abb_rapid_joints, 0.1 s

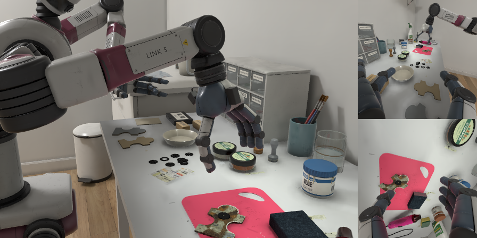R joints 158 88 70 106 -99 -92 -1, 591 -556 865, 25 -17 -95, 93 32 18, 97, tips 0 -60 145, 23 56 147, 0 55 147, -23 55 147. L joints 156 23 38 141 -51 49 59, 501 -78 888, 27 -95 -14, -96 -28 2, 96, tips 0 59 145, 23 -102 129, 0 -55 146, -23 -102 129. Torso joints 32. Camera 298 -1119 1128, 29 91 -30, 95 -31 0
T_ROB_R: MoveAbsJ [157.7,88.4,70.0,106.0,-99.1,-91.7,-1.4], vmax, fine, tool0;
T_ROB_R: g_MoveTo 97.3;
T_ROB_R: Set_thumb [0.0,-59.6,145.5];
T_ROB_R: Set_index [23.0,55.8,146.9];
T_ROB_R: Set_middle [0.0,55.4,147.0];
T_ROB_R: Set_ring [-23.0,55.3,146.9];
T_ROB_L: MoveAbsJ [155.8,22.9,37.8,141.5,-51.1,48.7,58.6], vmax, fine, tool0;
T_ROB_L: g_MoveTo 96.5;
T_ROB_L: Set_thumb [0.0,59.0,145.2];
T_ROB_L: Set_index [23.0,-102.3,129.0];
T_ROB_L: Set_middle [0.0,-55.2,146.4];
T_ROB_L: Set_ring [-23.0,-102.3,129.0];
Set_torso [31.6];

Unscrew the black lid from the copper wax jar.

T_ROB_R: MoveAbsJ [155.2,82.2,71.5,107.3,-98.5,-89.8,19.4], vmax, fine, tool0;
T_ROB_R: g_MoveTo 90.1;
T_ROB_R: Set_thumb [0.0,-57.1,145.5];
T_ROB_R: Set_index [23.0,52.8,146.9];
T_ROB_R: Set_middle [0.0,53.0,147.0];
T_ROB_R: Set_ring [-23.0,52.9,146.9];
T_ROB_L: MoveAbsJ [153.2,19.8,42.1,135.4,-53.0,50.8,58.5], vmax, fine, tool0;
T_ROB_L: g_MoveTo 85.9;
T_ROB_L: Set_thumb [0.0,55.5,146.7];
T_ROB_L: Set_index [23.0,-100.8,130.5];
T_ROB_L: Set_middle [0.0,-40.6,146.8];
T_ROB_L: Set_ring [-23.0,-100.8,130.5];
